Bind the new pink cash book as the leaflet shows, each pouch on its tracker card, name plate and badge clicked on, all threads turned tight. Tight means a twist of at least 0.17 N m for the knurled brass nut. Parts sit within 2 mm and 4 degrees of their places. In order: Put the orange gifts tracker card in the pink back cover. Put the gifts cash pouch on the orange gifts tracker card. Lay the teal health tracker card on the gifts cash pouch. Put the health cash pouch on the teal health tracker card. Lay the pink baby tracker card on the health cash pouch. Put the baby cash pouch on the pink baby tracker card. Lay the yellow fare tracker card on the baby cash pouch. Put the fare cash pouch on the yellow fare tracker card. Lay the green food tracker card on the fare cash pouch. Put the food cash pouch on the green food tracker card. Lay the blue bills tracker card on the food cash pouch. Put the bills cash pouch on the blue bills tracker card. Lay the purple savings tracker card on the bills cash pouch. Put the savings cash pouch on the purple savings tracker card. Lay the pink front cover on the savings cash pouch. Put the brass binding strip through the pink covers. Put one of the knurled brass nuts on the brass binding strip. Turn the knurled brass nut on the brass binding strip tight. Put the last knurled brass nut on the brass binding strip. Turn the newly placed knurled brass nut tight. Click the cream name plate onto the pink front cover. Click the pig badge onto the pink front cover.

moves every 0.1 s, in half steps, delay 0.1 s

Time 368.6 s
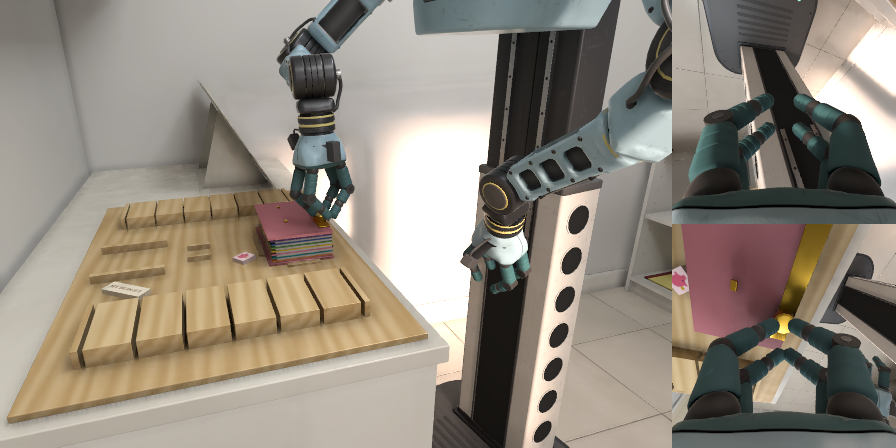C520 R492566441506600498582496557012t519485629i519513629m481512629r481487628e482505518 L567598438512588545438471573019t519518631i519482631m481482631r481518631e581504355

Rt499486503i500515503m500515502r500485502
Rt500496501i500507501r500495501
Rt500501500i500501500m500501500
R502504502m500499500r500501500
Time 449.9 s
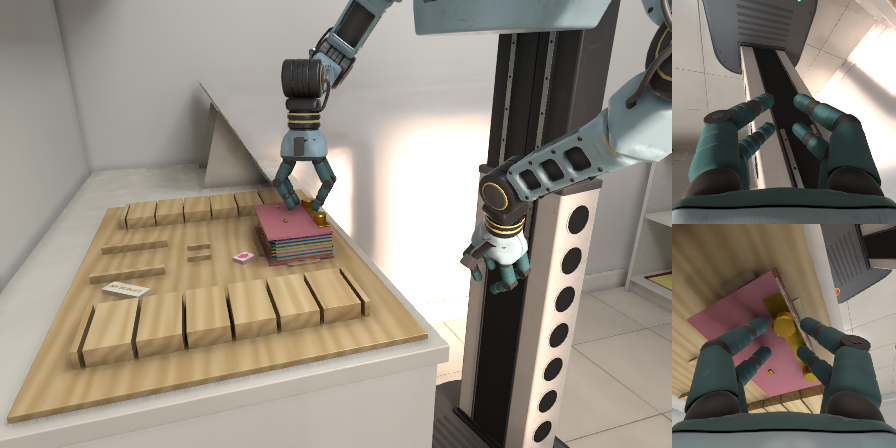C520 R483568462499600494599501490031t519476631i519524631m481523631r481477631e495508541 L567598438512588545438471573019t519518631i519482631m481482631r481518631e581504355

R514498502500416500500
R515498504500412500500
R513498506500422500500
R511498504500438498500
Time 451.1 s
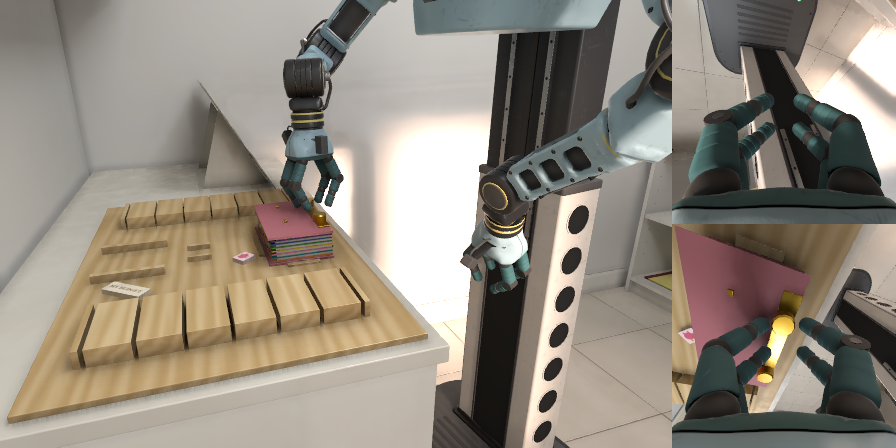C520 R486568462503600494583500556026t519480631i519522631m481521631r481479631e491504541 L567598438512588545438471573019t519518631i519482631m481482631r481518631e581504355

Ri500496500m500495500r500505500
Rt500500499i500496500m500495500r500505500
Ri500496500m500495500r500505500
Ri500501500m500495500r500505500
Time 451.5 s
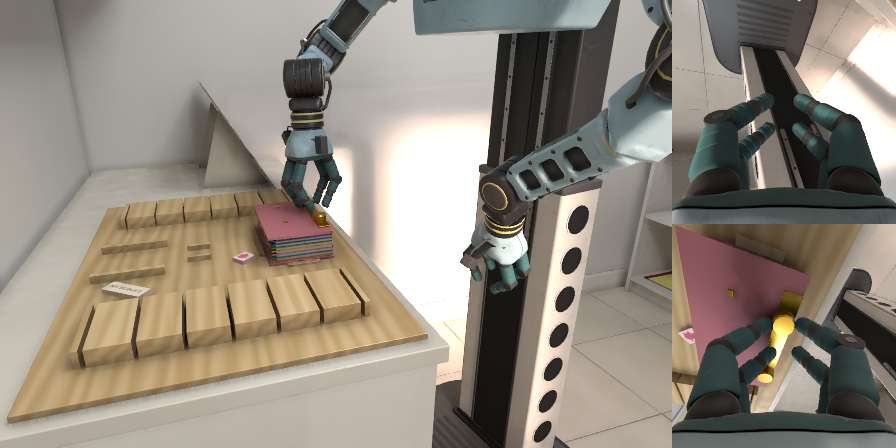C520 R486568462503600494583500556022t519480631i519519631m481516631r481484631e491504541 L567598438512588545438471573019t519518631i519482631m481482631r481518631e581504355

Ri500501500m500495500r500505500
Rt500499500m500495500r500505500
Rm500495500r500505500
Rm500495500r500505500
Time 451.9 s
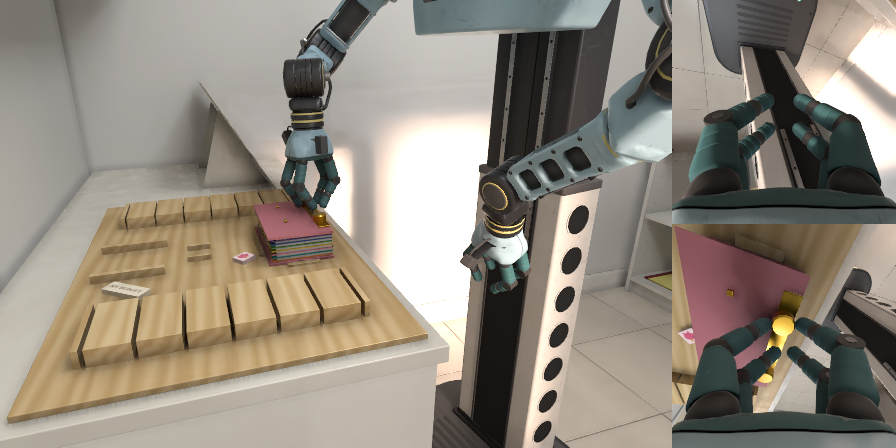C520 R486568462503600494583500556024t519479631i519520631m481510631r481490631e491504541 L567598438512588545438471573019t519518631i519482631m481482631r481518631e581504355

Rm500495500r500505500
Rt500505499i500490497m500492496r500509496
Rt500521492i500468484m500471481r500529481
Rt500501501i500500501m500497500r500503500
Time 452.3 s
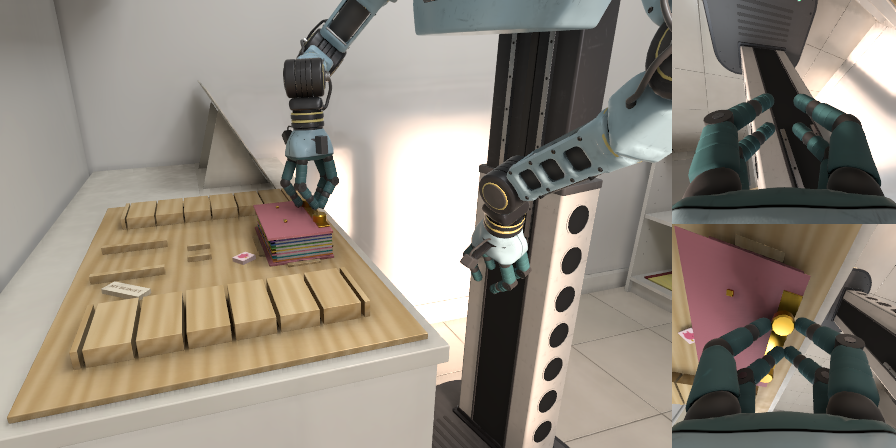C520 R486568462503600494583500556019t519481630i519517631m481505630r481495630e491504541 L567598438512588545438471573019t519518631i519482631m481482631r481518631e581504355

Rt500513495i500479491m500478488r500522488
Rt500526486i500461474m500462469r500538469
Rt500536476i500451456m500454449r500546449
Rm500455450
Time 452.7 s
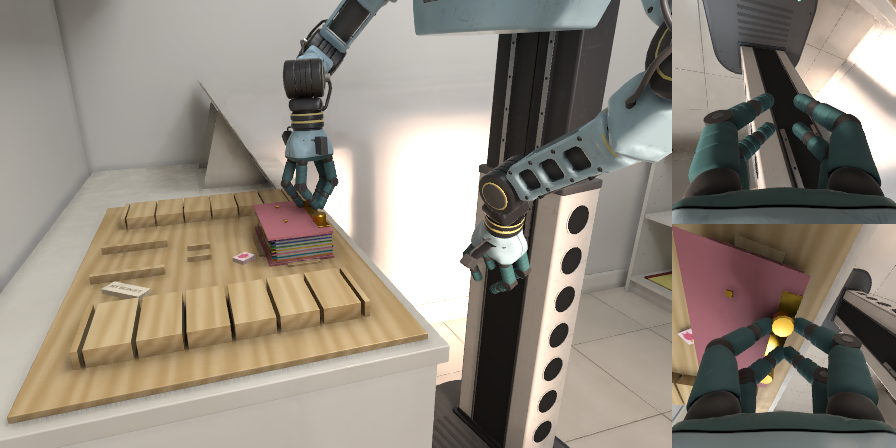C520 R486568462504600494583500556016t519483630i519515630m481504631r481495631e491504541 L567598438512588545438471573019t519518631i519482631m481482631r481518631e581504355

R500496500500506500500i500452457m500454450r500546450
R500496500500512500500
R500498500500520500500
R498498500500526502500
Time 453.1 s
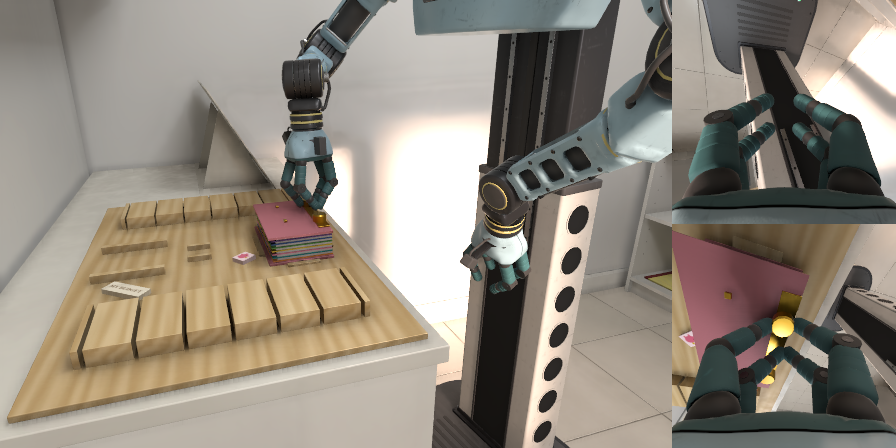C520 R486569462504600494586500551016t519483629i519515630m481504630r481496631e491505541 L567598438512588545438471573019t519518631i519482631m481482631r481518631e581504355

R498496498500530502500
R496496499500532502500
R496496499500532502500
R496496501500534502500
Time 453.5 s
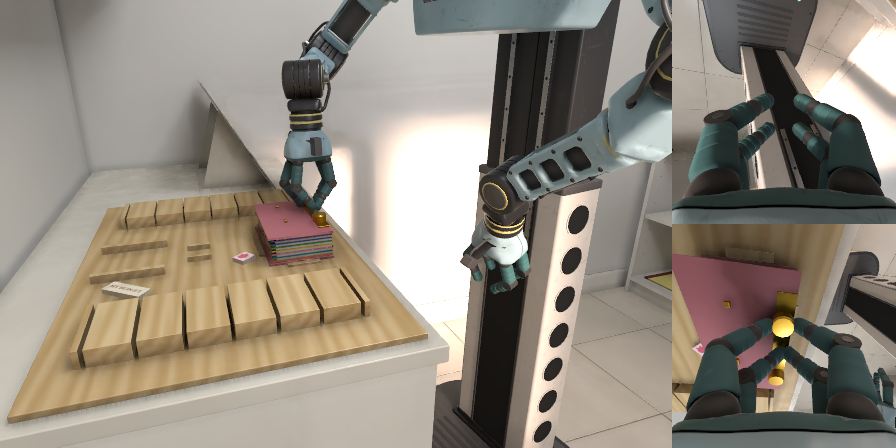C520 R485569462503600494594500535016t519483629i519515630m481504630r481496631e492506541 L567598438512588545438471573019t519518631i519482631m481482631r481518631e581504355

R496496501500534502500
R496496501500532502500
R496496501500532502500
R496496501500532502500
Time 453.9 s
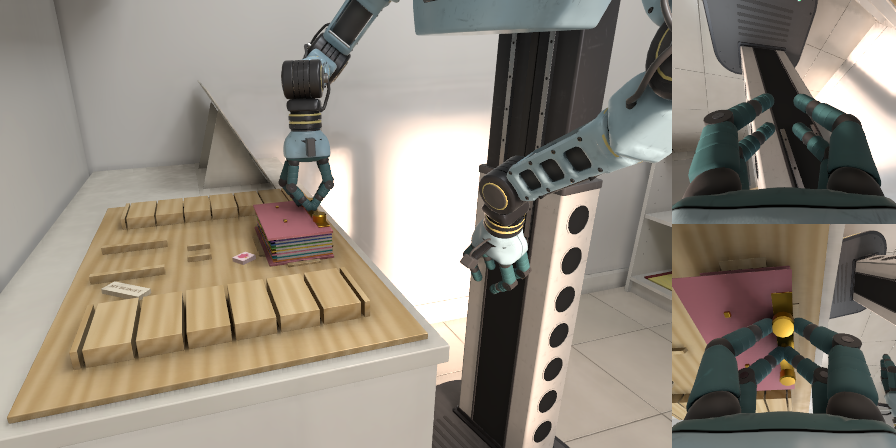C520 R484569462501600494598500520016t518483629i519515630m481504630r481496631e493507541 L567598438512588545438471573019t519518631i519482631m481482631r481518631e581504355

R496496501500534500500
R496496501500534500500
R496496501500532502500
R496496503500532502500
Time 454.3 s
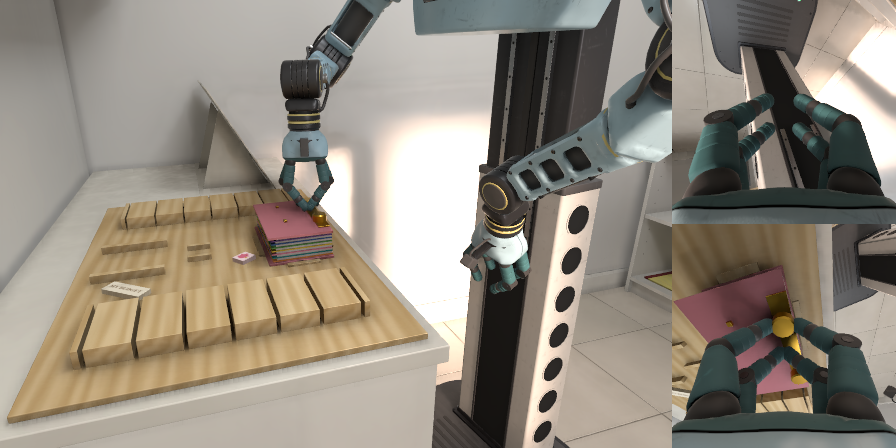C520 R483569462500600493600499499016t518483629i519515630m481504630r481496631e495508541 L567598438512588545438471573019t519518631i519482631m481482631r481518631e581504355

R498498502502526502500
R498496502502520502500
R498496502500516502500
R500496502500512502500
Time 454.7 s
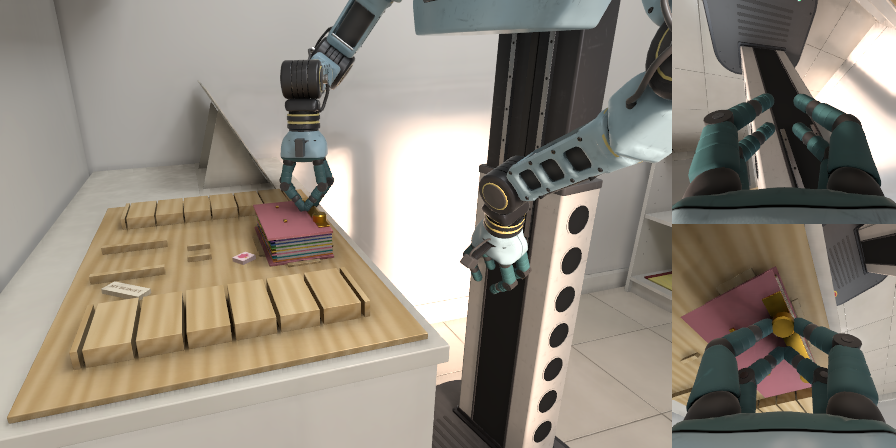C520 R483569462499600494599500486016t518483629i519515630m481504630r481496631e496509540 L567598438512588545438471573019t519518631i519482631m481482631r481518631e581504355

R500496502500512502500
R500496502500510500500
R500496502500508500500
hold
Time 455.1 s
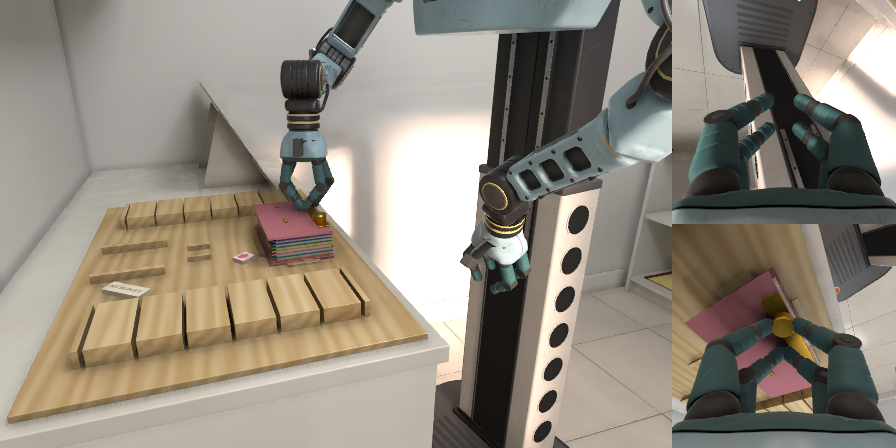C520 R483569462499600493598500481015t518483629i519515630m481504630r481496631e496509540 L567598438512588545438471573019t519518631i519482631m481482631r481518631e581504355

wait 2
Rt500521490i500467481m500468477r500532477
Rt500502500i500497499m500497499r500503499
Rt500498500i500502500m500502500r500498500
Rt500496500i500504500m500504500r500496500
Rt500492500i500507500m500512500r500488500
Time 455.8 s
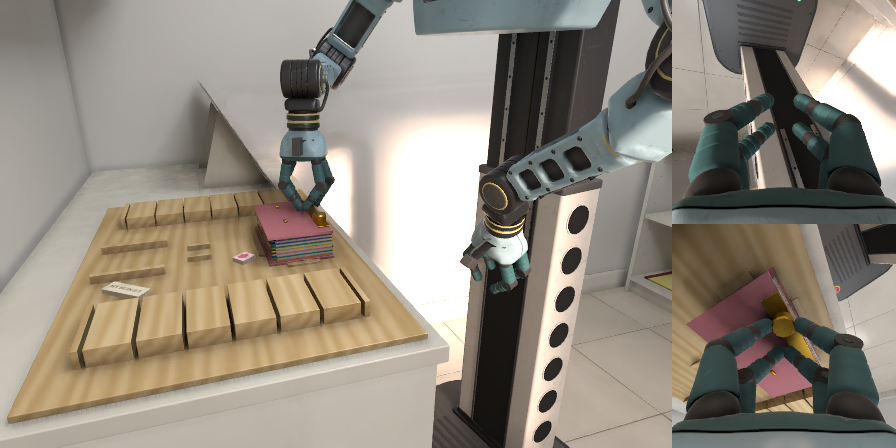C520 R482568462499600493598500480022t518480630i519519631m481507631r481493631e496509541 L567598438512588545438471573019t519518631i519482631m481482631r481518631e581504355

Rt501490501i500508500m500516500r500484500
Rt501494501i500505500
Rt500501501i500501500
R502500502500494500500t500504500
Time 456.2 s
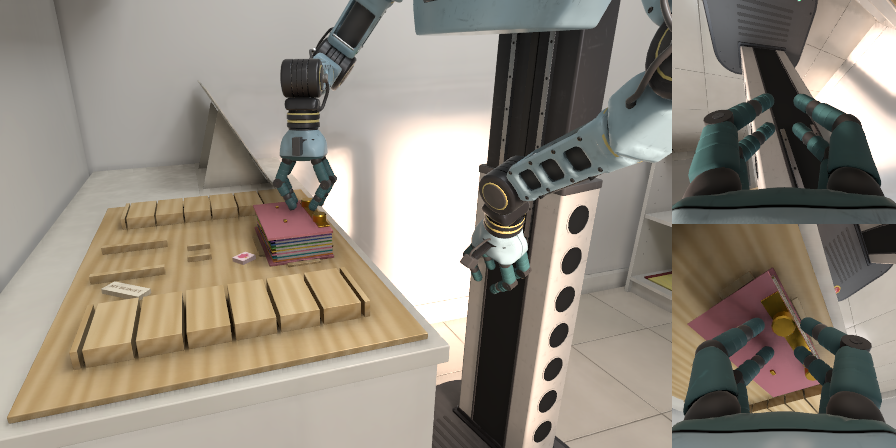C520 R482568462499600494598500479036t519472631i519525631m481521631r481479631e496509541 L567598438512588545438471573019t519518631i519482631m481482631r481518631e581504355

R504500501500480500500
R508500501500460500500
R512500500500438500500
R514498500500420500500
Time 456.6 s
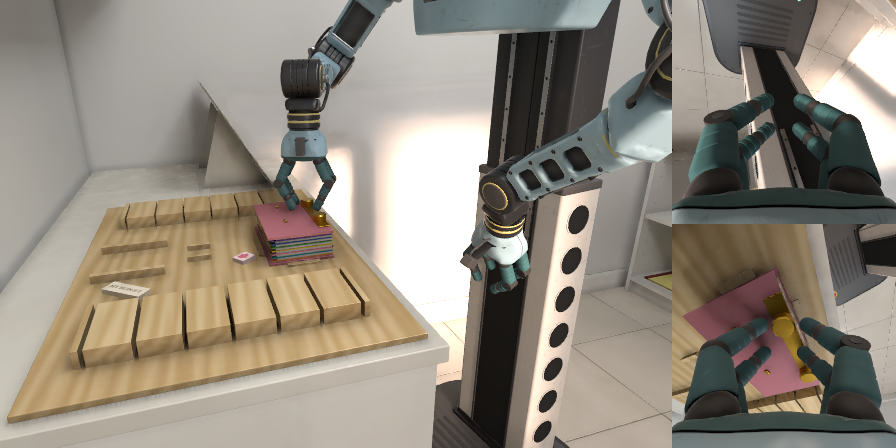C520 R483568462500600494600500498032t518476631i519524631m481523631r481477631e495508541 L567598438512588545438471573019t519518631i519482631m481482631r481518631e581504355

R514498502500412500500
R513498504502416500500
R511500504500430500500
R509498505500448500500
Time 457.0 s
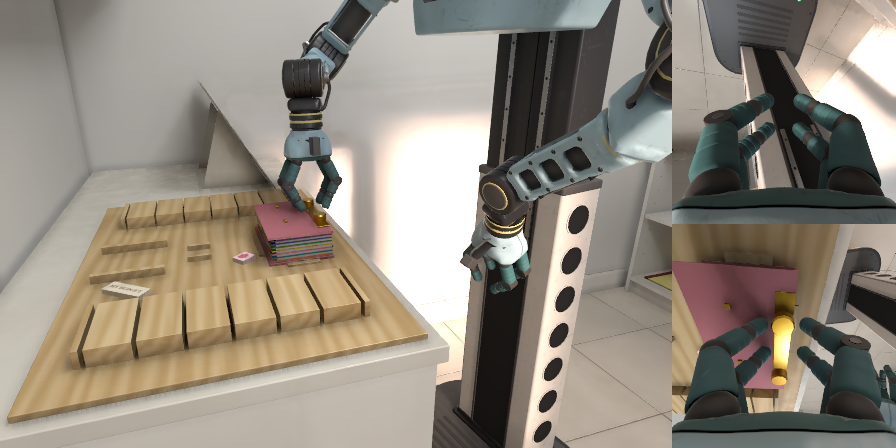C520 R485568462503600495590500544032t519476631i519524631m481523631r481477631e491505541 L567598438512588545438471573019t519518631i519482631m481482631r481518631e581504355

hold
hold
hold
hold
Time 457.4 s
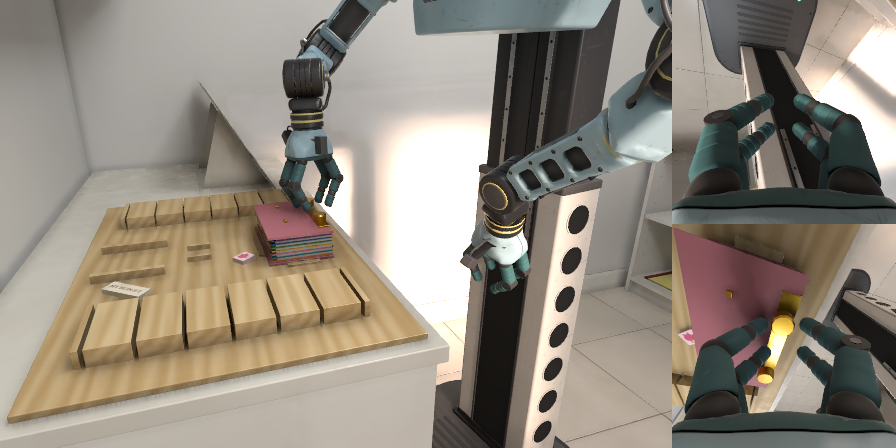C520 R486568462504600495583500555032t519476631i519524631m481523631r481477631e491504541 L567598438512588545438471573019t519518631i519482631m481482631r481518631e581504355

Rt500504500i500495500m500495500r500506500
hold
Rt500504500i500495500m500495500r500506500
Rt500504500i500495500m500494500r500506500
Rt500499500i500495500m500495500r500506500
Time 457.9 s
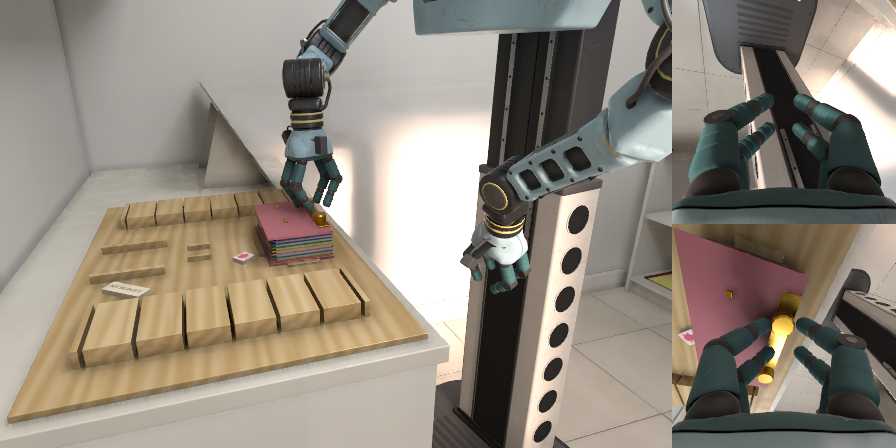C520 R486568462504600495583500555023t518480631i519519631m481518631r481482631e491504541 L567598438512588545438471573019t519518631i519482631m481482631r481518631e581504355

Rt500499500i500498500m500495500r500506500
Ri500501500m500494500r500506500
Ri500501500m500495500r500506500
Rm500495500r500506500
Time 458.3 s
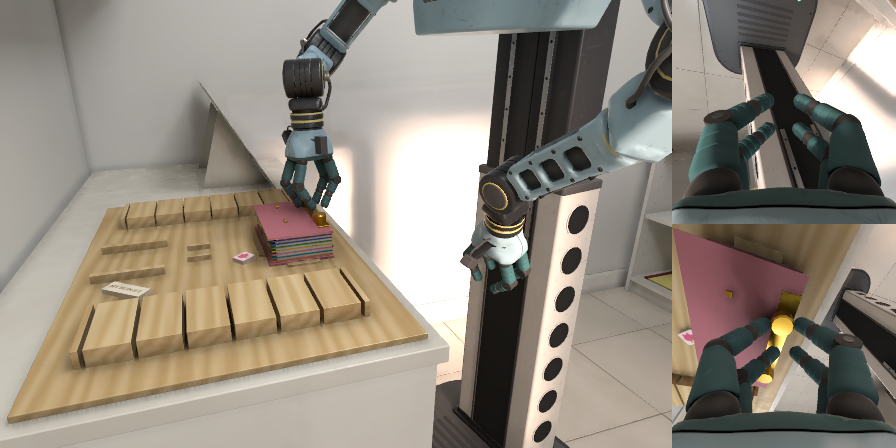C520 R486568463504600495583500555023t518479631i519518631m481512631r481489631e491504541 L567598438512588545438471573019t519518631i519482631m481482631r481518631e581504355

Rm500494500r500506500
Rm500494500
Rt500506498i500491497m500492496r500508496
Rt500522491i500468483m500471481r500529480
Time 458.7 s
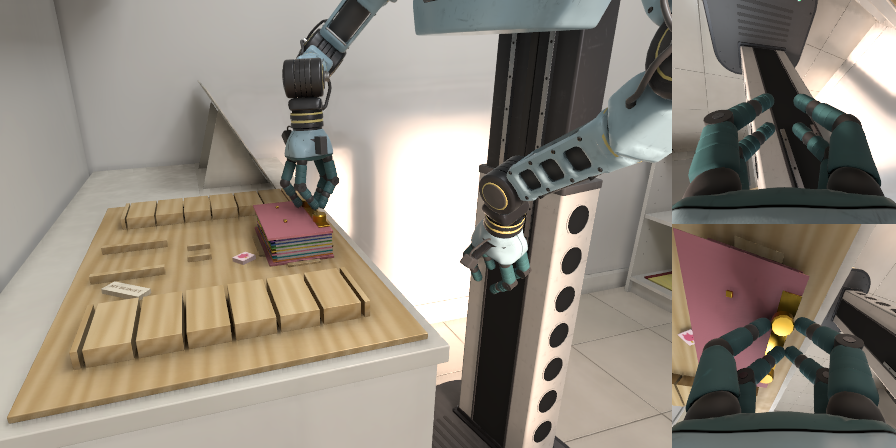C520 R486568462504600495583500555024t518479631i519519631m481508632r481494632e491504541 L567598438512588545438471573019t519518631i519482631m481482631r481518631e581504355

Rt500534481i500453464m500458460r500543459
Rt500537476i500451455m500455451r500546449
R502496500500506500500t500535477i500452456m500456452r500545450
R500496498500512502500m500456453r500545451
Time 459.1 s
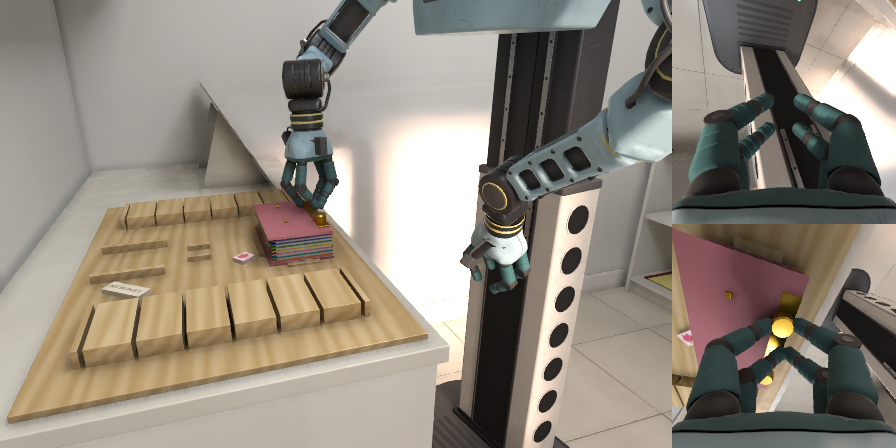C520 R486569463504600495583499555016t518483629i519515630m481505630r481496630e491504541 L567598438512588545438471573019t519518631i519482631m481482631r481518631e581504355

R500496498500522502500
R498496498500530502500
R496496499500534502500
R496496499500536500500
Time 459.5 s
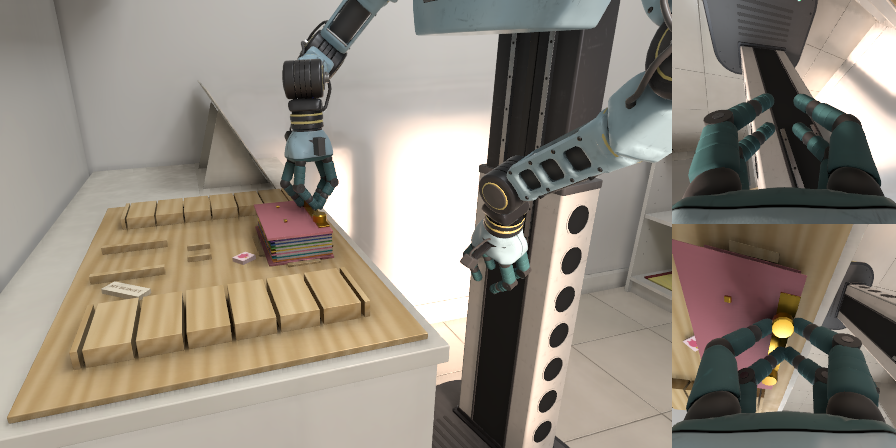C520 R486568462503600495590499544016t518483629i519515630m481505630r481496630e492505541 L567598438512588545438471573019t519518631i519482631m481482631r481518631e581504355

R496498499500530500500
R498498498500522502500
R498496500500516502500
R498496500500514502500
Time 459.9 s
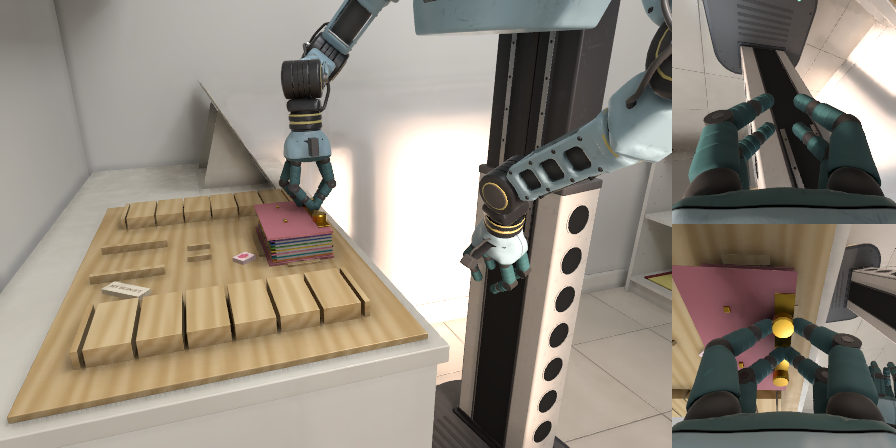C520 R485569462503600494595499530016t518483629i519515630m481505630r481496630e492506540 L567598438512588545438471573019t519518631i519482631m481482631r481518631e581504355

R498496500500514502500
R498496500500514502500
R498496500500520502500
R498496500500526500500
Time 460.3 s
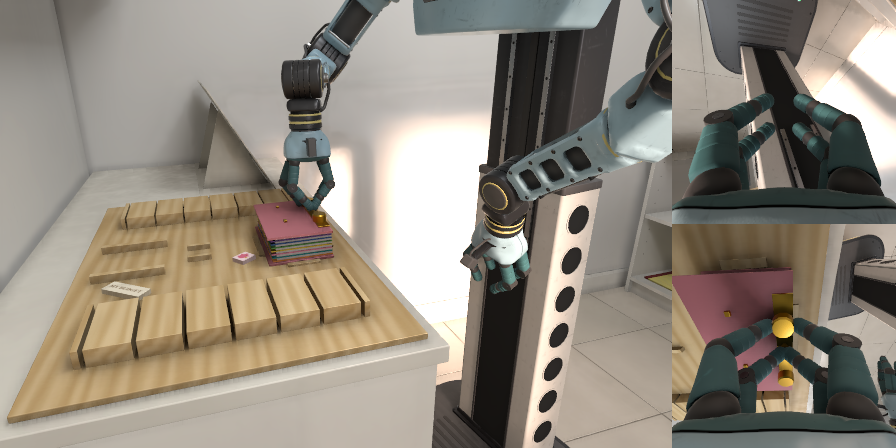C520 R484568462502600494598500522016t518483629i519515630m481505630r481496630e493507540 L567598438512588545438471573019t519518631i519482631m481482631r481518631e581504355

R496498501500532500500
R496498501500536502500
R496498501500538502500
R494496501500538502500
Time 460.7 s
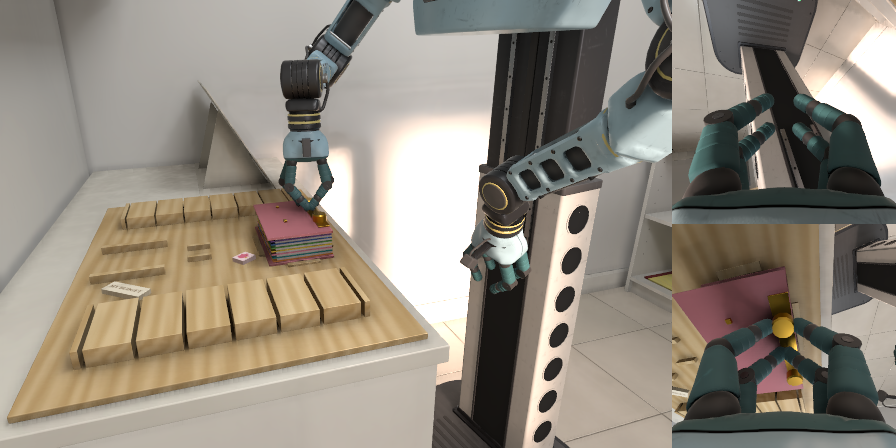C520 R484569462501600494600499507016t518483629i519515630m481505630r481496630e494508540 L567598438512588545438471573019t519518631i519482631m481482631r481518631e581504355

R494496501500536502500
R494496501500536502500
R496496501500526502500
R498496500500516500500
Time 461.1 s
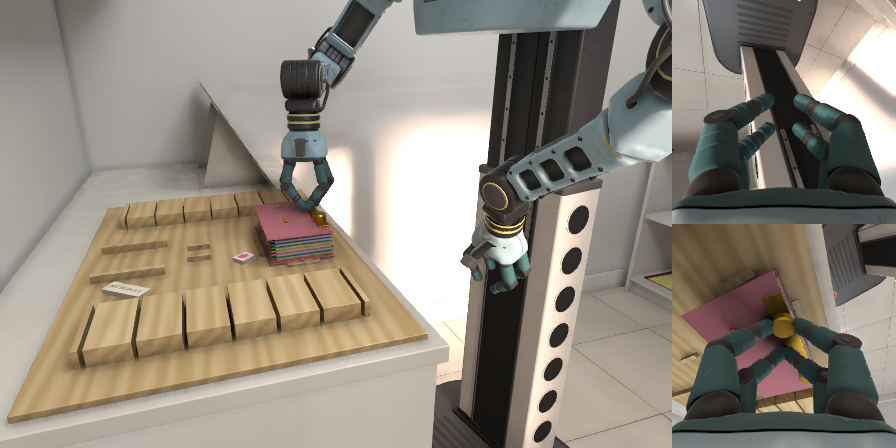C520 R483568462499600494599500484016t517483629i519515630m481505630r481496630e496509540 L567598438512588545438471573019t519518631i519482631m481482631r481518631e581504355

hold
R502500502500498500500
R502500502500496502500
hold
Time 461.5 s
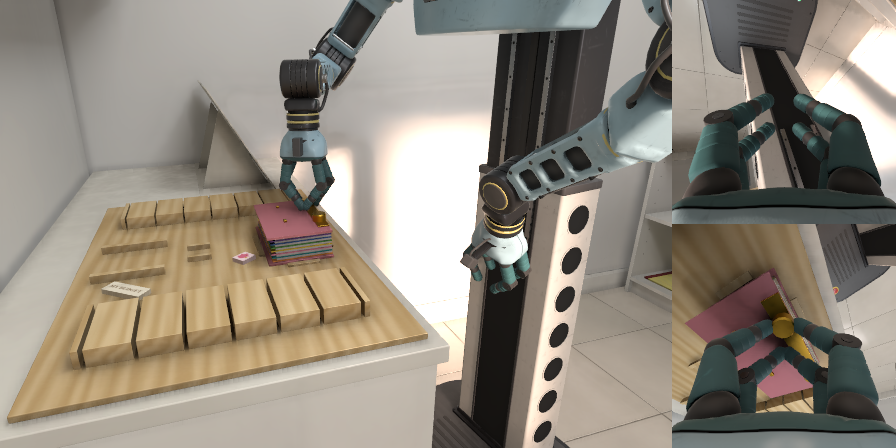C520 R483568462500600494598499481016t517483629i519515630m481505630r481496630e496509540 L567598438512588545438471573019t519518631i519482631m481482631r481518631e581504355

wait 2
Rt501519492i499470483m500472481r500529480
Rt500501500i500501500m500501500r500501500
Rt500498500i500502500m500502500r500498500
R500498500t500496500i500503500m500504500r500496500
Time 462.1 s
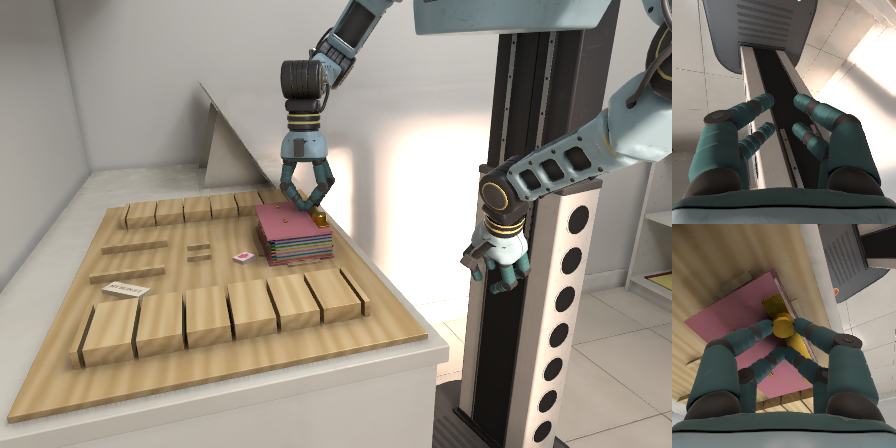C520 R483569462499600494598500483018t517483630i519516631m481506630r481496631e496509540 L567598438512588545438471573019t519518631i519482631m481482631r481518631e581504355

Rt501491501i500507500m500513500r500486500
Rt501489501i500508500m500515500r500483500
Rt501495501i500507500m500513500r500485500
Rt501501500i500502500m500508500
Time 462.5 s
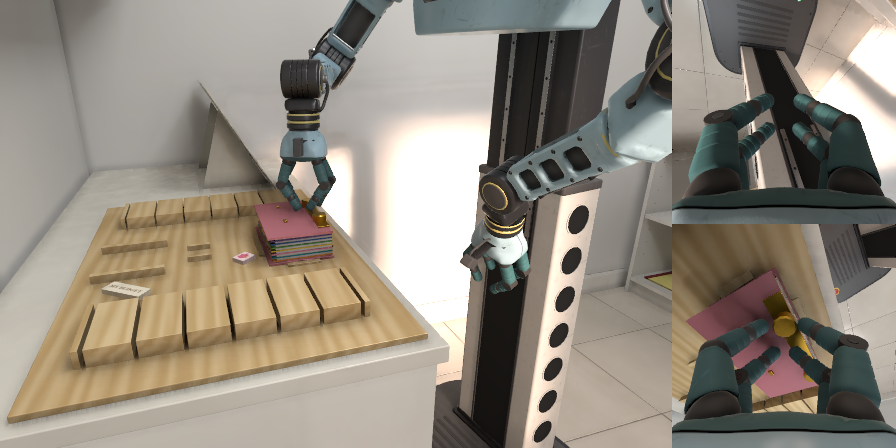C520 R483568462499600494598500482033t518474631i519523631m481516631r481485631e496509540 L567598438512588545438471573019t519518631i519482631m481482631r481518631e581504355

R502492502i500499500
R502480502r500498500
R494470515500496498500
R480470540501490496500
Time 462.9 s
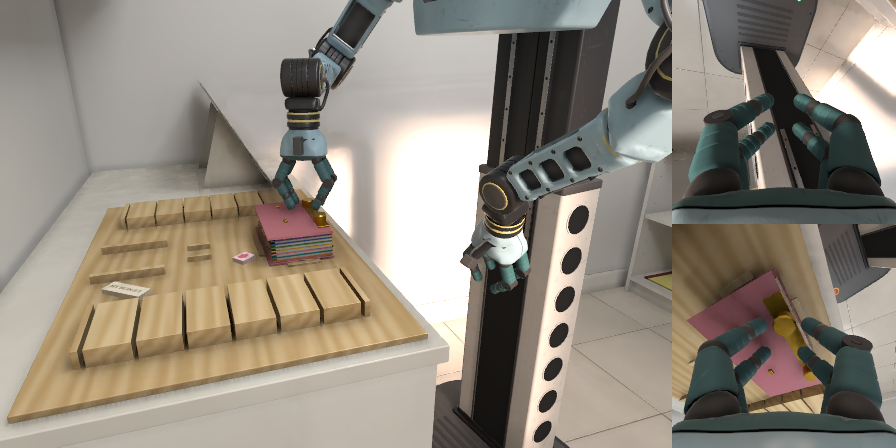C520 R483567462499600494598500482034t518475631i519525631m481524631r481476631e496509540 L567598438512588545438471573019t519518631i519482631m481482631r481518631e581504355

R459476573501482494500
R442484606503474491500
R432490622503470491500
R434492620503470491500
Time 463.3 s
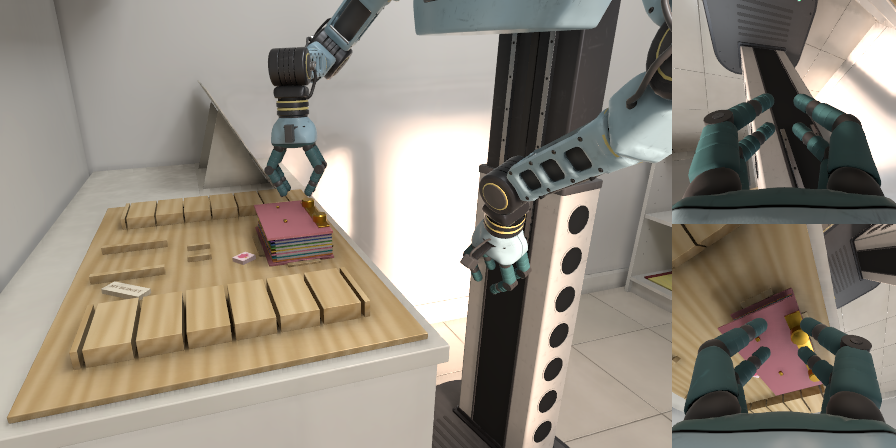C520 R476563474503600495600496493033t519475631i519525631m481524631r481476631e494498552 L567598438512588545438471573019t519518631i519482631m481482631r481518631e581504355

R443494600503474493500
R459494571501480496500
R477496544502488498500
R489498522
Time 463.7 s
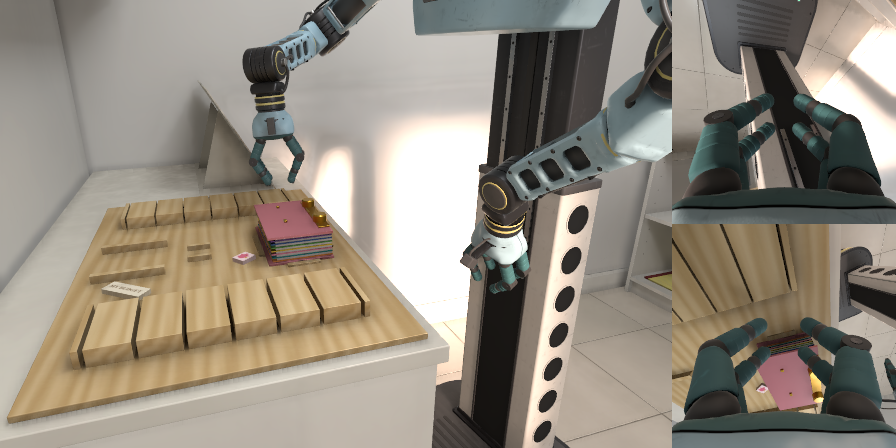C520 R467562489508600496600492506033t519475631i519525631m481524631r481476631e493489559 L567598439512588545438471573019t519518631i519482631m481482631r481518631e581504355

hold
hold
R502498500
hold
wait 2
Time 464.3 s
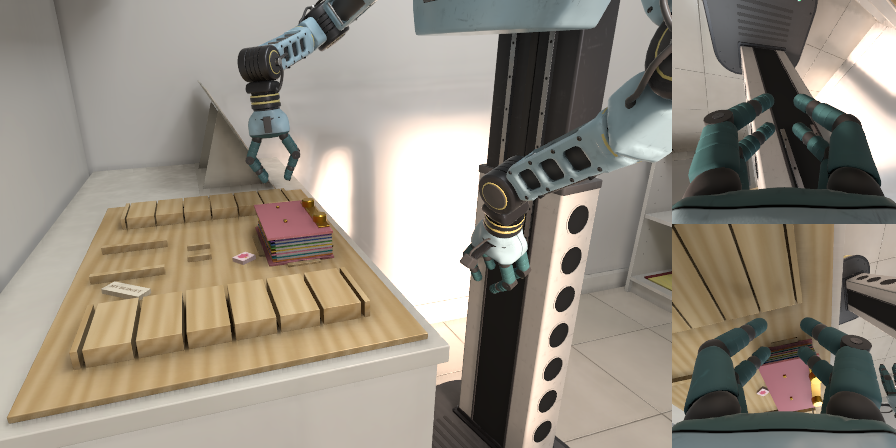C520 R466562492508600497599492509033t519475631i519525631m481524631r481476631e493487560 L567598439512588545438471573019t519518631i519482631m481482631r481518631e581504355

hold
R504498497
hold
hold
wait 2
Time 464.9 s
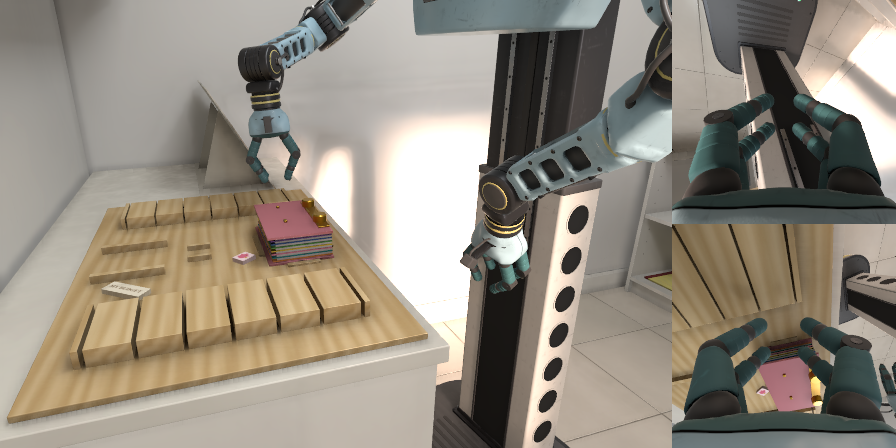C520 R466562492508600497599492509033t519475631i519525631m481524631r481476631e493487560 L567598438512588545438471573019t519518631i519482631m481482631r481518631e581504355

R502500502 B500500506
B501501518
B501502531
B501503542
B501503553
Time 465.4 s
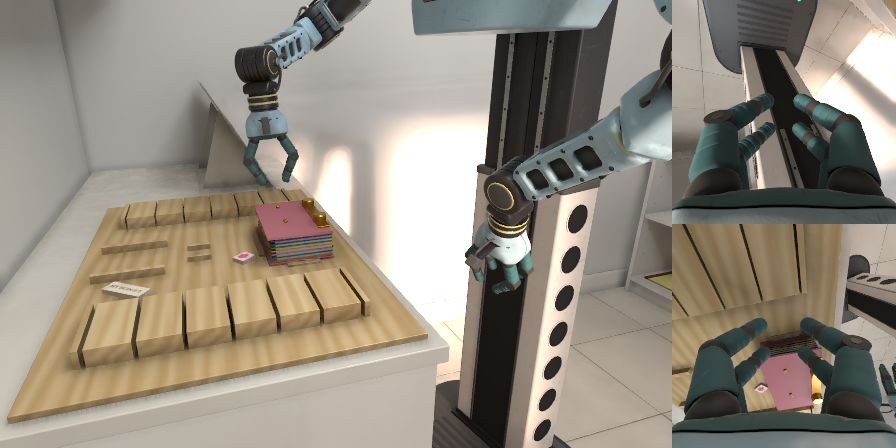C520 R465562487509600497599492513033t519475631i519525631m481524631r481476631e489487555 L568597438510588546435471570019t519518631i519482631m481482631r481518631e586504355

B502503562
B502503569
B503504574
B503505577
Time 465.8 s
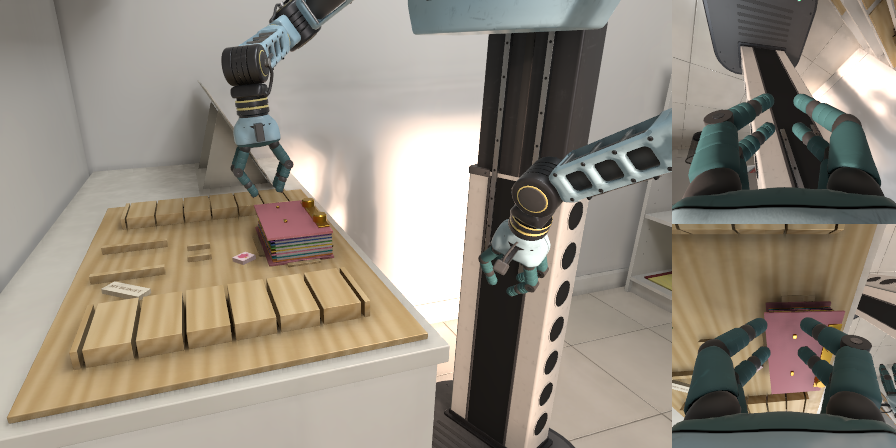C520 R463562462509600499594492533033t519475631i519525631m481524631r481476631e470487531 L574598436500588547422471555019t519518631i519482631m481482631r481518631e612504359

B502505578
B502504577
R504498501500500500500 B502504573
B502504568
